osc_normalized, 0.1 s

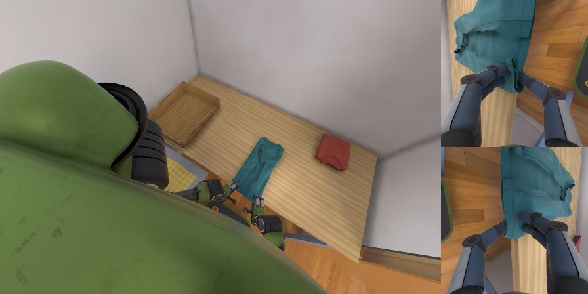R 286 -64 4, 66 34 -67, 70 4 71, 12, tips 0 -13 143, 12 15 145, -12 19 146. L 286 67 3, 68 -27 -68, -71 -3 -70, 14, tips 0 12 143, 12 -15 146, -12 -23 146. Base. Camera 83 35 892, 38 25 -89, 55 -84 0

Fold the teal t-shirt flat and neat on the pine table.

[0.000, 0.000, 0.000, 0.000, 0.000, 0.000, 0.80, 0.000, -0.011, 0.007, 0.000, 0.007, 0.004, 0.000, 0.008, 0.002, 0.000, 0.000, 0.000, 0.000, 0.000, 0.000, 1.00, 0.000, 0.012, 0.009, 0.000, -0.009, 0.006, 0.000, -0.009, 0.005, 0.000, 0.000, 0.000]
